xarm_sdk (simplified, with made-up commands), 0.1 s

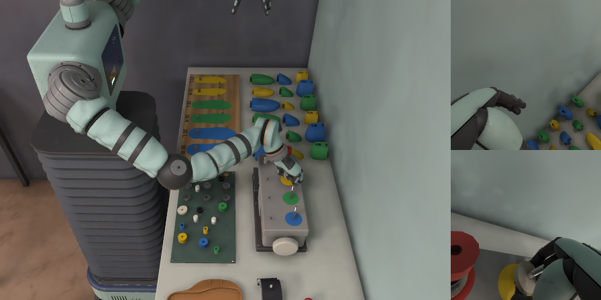R 596 -187 959, -2 16 -99, 82 -57 -11, 3, tips 14 26 90, 16 47 91, 5 37 54. L 471 143 1347, 0 0 -100, -100 0 0, 81, tips 13 10 103, 18 -89 104, 3 -90 105. Base. Camera 411 -997 1873, -1 72 -70, 100 1 0
right.set_servo_cartesian([596.5, -187.4, 958.8, -173.9, -6.9, 54.3])
right.set_gripper_position(34)
right.move_thumb(14.4, 26.3, 90.0)
right.move_index(15.6, 46.9, 90.6)
right.move_middle(5.1, 37.4, 54.2)
left.set_servo_cartesian([470.7, 143.0, 1347.2, 179.9, 0.0, -90.0])
left.set_gripper_position(850)
left.move_thumb(12.7, 10.3, 103.3)
left.move_index(17.8, -89.0, 104.3)
left.move_middle(3.4, -89.5, 105.3)
base.move(0.0, 0.0, 0.0)

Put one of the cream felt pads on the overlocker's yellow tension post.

right.set_servo_cartesian([595.9, -185.7, 960.0, -175.2, -6.7, 54.5])
right.set_gripper_position(57)
right.move_thumb(14.4, 23.3, 92.0)
right.move_index(14.6, 52.9, 92.6)
right.move_middle(5.1, 36.7, 56.0)
left.set_servo_cartesian([471.3, 143.2, 1346.9, 179.9, 0.0, -90.0])
base.move(0.2, -0.2, 0.0)
